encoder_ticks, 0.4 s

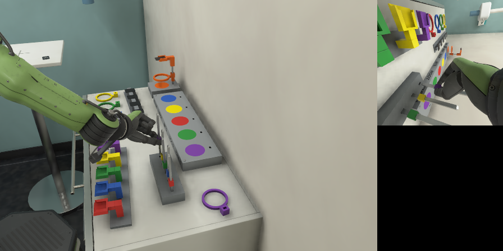R joints -34 63 58 41 -6, 327 -622 93, 65 -44 -62, 57 82 0, 3, tips 15 33 124, 16 58 126, 6 45 62, -10 43 55. Torso joints 900. Base. Camera -174 -1147 602, 65 53 -54, 63 -77 0
1658,2764,2711,2514,1977,3,15,33,124,16,58,126,6,45,62,-10,43,55,900,0,0,2048

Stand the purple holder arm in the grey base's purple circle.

1631,2819,2693,2590,2035,0,17,43,121,18,48,122,6,45,62,-10,42,56,900,0,0,2048
